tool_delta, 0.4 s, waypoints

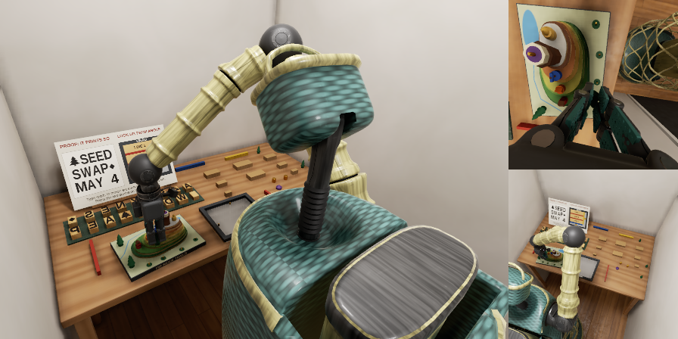R -270 628 682, 1 100 0, 47 -1 -88, 12. Base. Camera 740, 2 49 87, 100 -5 0

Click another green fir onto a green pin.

R465514539500499499488 B500500500
